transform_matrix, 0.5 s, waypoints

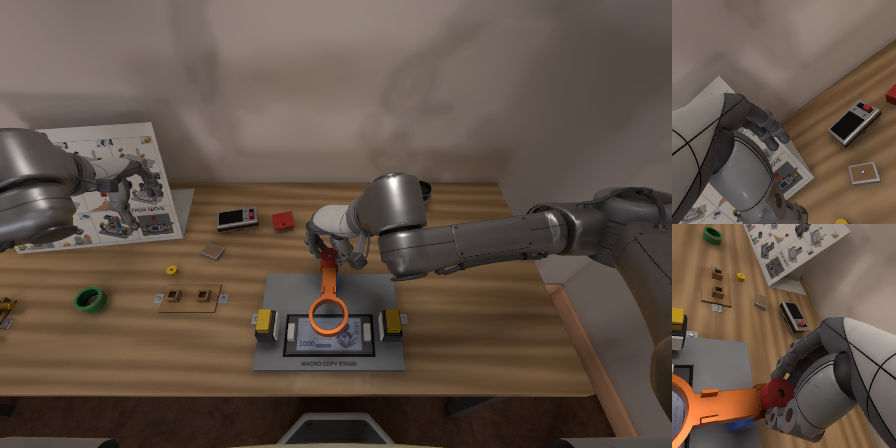R 464 15 155, -1 -1 -100, 58 81 -1, 26, tips 15 28 134, 27 71 136, 7 70 135, -11 46 60. L 542 391 213, 0 0 -100, -100 1 0, 73, tips 11 -7 134, 25 -96 136, 7 -95 135, -11 -43 71. Base. Head 0 52. Camera 132 1 679, 62 0 -79, 0 -100 0
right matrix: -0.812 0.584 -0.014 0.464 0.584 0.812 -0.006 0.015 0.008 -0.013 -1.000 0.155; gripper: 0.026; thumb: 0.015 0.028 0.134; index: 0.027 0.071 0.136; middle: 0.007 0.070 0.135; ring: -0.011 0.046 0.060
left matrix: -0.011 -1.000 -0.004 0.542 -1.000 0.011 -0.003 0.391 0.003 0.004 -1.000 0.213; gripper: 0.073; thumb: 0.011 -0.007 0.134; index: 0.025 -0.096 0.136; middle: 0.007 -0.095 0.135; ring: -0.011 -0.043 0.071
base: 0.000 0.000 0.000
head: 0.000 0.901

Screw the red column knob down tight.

right matrix: -0.377 0.926 -0.004 0.462 0.926 0.377 0.004 0.017 0.005 -0.002 -1.000 0.156; gripper: 0.028; thumb: 0.015 0.026 0.134; index: 0.027 0.072 0.136; middle: 0.008 0.070 0.135; ring: -0.011 0.045 0.061
left matrix: -0.011 -1.000 -0.003 0.542 -1.000 0.011 -0.003 0.391 0.003 0.003 -1.000 0.213; thumb: 0.012 -0.007 0.134; ring: -0.011 -0.043 0.072
